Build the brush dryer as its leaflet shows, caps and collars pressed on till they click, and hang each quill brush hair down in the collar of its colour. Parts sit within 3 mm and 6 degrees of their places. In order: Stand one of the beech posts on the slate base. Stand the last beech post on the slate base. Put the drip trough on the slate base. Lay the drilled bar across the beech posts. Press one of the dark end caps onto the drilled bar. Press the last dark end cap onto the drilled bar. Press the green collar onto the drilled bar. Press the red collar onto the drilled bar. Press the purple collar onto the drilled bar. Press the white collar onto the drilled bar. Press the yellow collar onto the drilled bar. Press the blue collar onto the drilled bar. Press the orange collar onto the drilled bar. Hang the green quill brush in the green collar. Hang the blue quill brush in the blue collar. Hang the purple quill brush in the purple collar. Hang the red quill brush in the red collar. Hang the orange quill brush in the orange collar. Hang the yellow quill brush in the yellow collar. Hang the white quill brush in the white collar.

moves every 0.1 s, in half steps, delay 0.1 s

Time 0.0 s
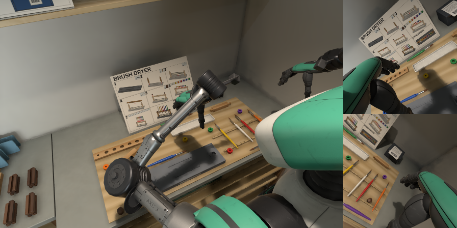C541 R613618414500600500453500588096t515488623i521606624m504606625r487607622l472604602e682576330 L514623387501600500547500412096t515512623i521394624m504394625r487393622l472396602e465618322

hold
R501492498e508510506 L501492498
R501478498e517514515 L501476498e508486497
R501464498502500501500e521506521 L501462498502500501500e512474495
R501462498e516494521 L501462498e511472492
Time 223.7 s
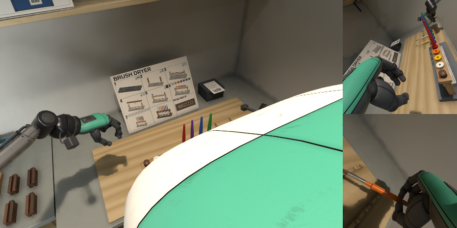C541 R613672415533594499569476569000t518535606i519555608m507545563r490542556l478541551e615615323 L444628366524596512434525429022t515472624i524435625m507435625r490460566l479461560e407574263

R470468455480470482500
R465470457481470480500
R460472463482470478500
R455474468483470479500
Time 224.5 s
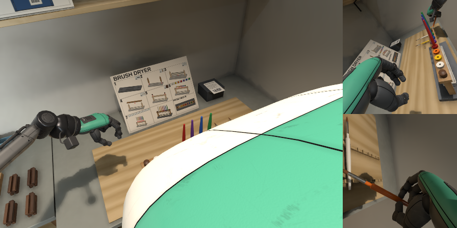C541 R598660400561579499527481594000t518535606i519555608m507545563r490542556l478541551e624608320 L444628366524596512434525429022t515472624i524435625m507435625r490460566l479461560e407574263

R453480478491470476500
R451480477492470474500
R451480477495470473500
R451480477497470474500
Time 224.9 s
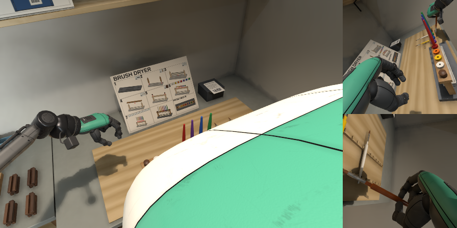C541 R588656396573568509503484599000t518535606i519555608m507545563r490542556l478541551e623608321 L444628367524596512434525429022t515472624i524435625m507435625r490460566l479461560e407574263

R454480476497472474500
R454480476498472475500
R453480478500470476500
R452480475501470474500e495498506
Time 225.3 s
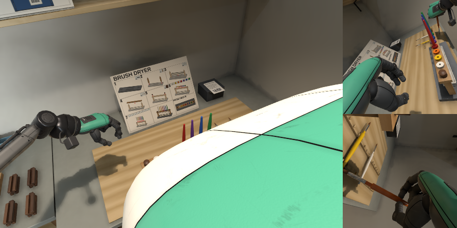C541 R579651392581554525479487597000t518535606i519555608m507545563r490542556l478541551e621609322 L444628366524596512434525429022t515472624i524435625m507435625r490460566l479461560e407574263

R452478475502470472500
R452478475504470473500
R450480474505470476500
R450478474507470477500
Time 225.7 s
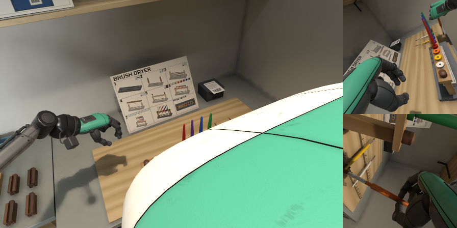C541 R569646387582538543457491590000t518535606i519555608m507545563r490542556l478541551e620609323 L444628366524596512434525429022t515472624i524435625m507435625r490460566l479461560e407574263

R451478473509470476500
R449478472509472476500
R447476471511472476500
R445474472513470477500
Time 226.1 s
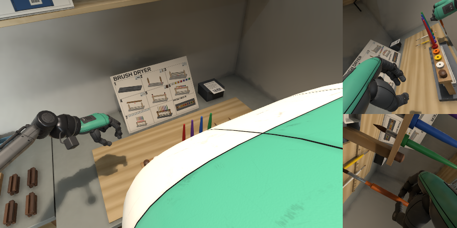C541 R558641382576521561438495578000t518535606i519555608m507545563r490542556l478541551e618611323 L444628366524596512434525429022t515472624i524435625m507435625r490460566l479461560e407574263

R439472469515470478500
R436470468515472478500
R426464465510476483500e467520513
R418458464508484488500e449530518
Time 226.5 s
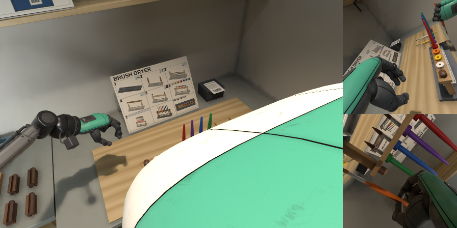C541 R545634377564503577423499564000t518535606i519555608m507545563r490542556l478541551e615614324 L444628366524596512434525429022t515472624i524435625m507435625r490460566l479461560e407574263

R410454460504492495500e427542519
R404452460e409546515
R400452464e396552504
R399452470e390562484
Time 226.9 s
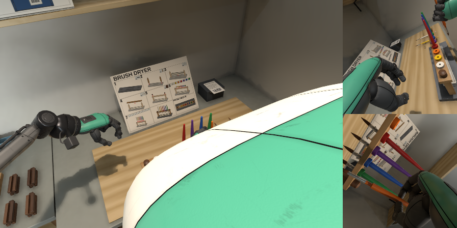C541 R526625369559499580420500559000t518535606i519555608m507545563r490542556l478541551e602621327 L444628367524596512434525429022t515472624i524435625m507435625r490460566l479461560e407574263

R398456487e387554478
R398460505e390530490
R405468533e405502509
R420480553e425488518
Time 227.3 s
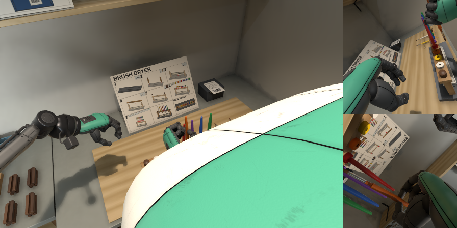C541 R505616367560499580420500560000t518535606i519555608m507545563r490542556l478541551e578631325 L444627366524596513434525429022t515472624i524435625m507435625r490460566l479461560e407574263

R446490554
R472500536
R499506502
R515510474
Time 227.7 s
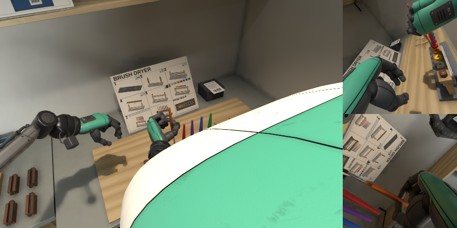C541 R495615376560499580420500560000t518535606i519555608m507545563r490542556l478541551e566629327 L443628367524596512434525429022t515472624i524435625m507435625r490460566l479461560e407574263

R515508474t502504498i501495497
hold
hold
hold
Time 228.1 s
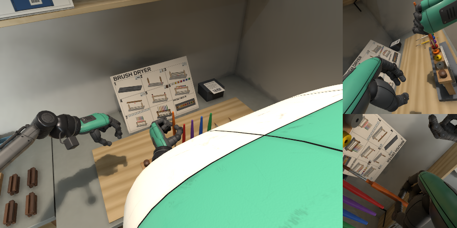C541 R497616372559499580420500559001t519534606i519555608m507545563r490542556l478541551e569630326 L444627366524596513434525429022t515472624i524435625m507435625r490460566l479461560e407574263

hold
R500502500
R499504502503500499500
R499512502
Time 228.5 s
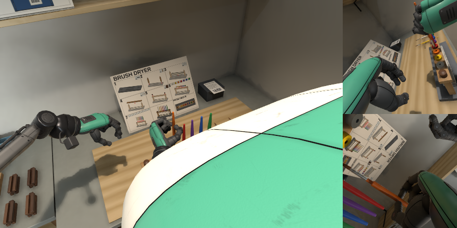C541 R497616372560499580420500560001t519534606i519555608m507545563r490542556l478541551e569630326 L444628366524596512434525429022t515472624i524435625m507435625r490460566l479461560e407574263

R499520502
R500528500
R500532500
R500540500
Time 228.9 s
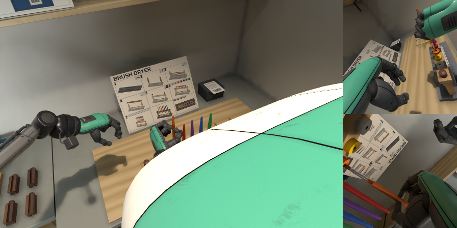C541 R496621372560498580420500560001t519534606i519555608m507545563r490542556l478541551e569631325 L444628367524596512434525429022t515472624i524435625m507435625r490460566l479461560e407574263

R500546500
R500548500
R500542500
R500534500
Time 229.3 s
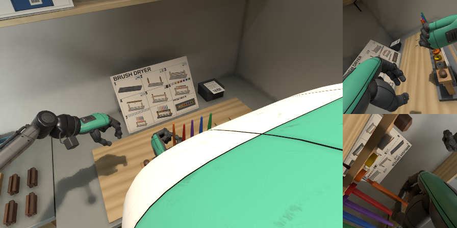C541 R496630372560498580420500560001t519534606i519555608m507545563r490542556l478541551e570633323 L444628366524596513434525429022t515472624i524435625m507435625r490460566l479461560e407574263

R501524498
R501512498
hold
R500502500
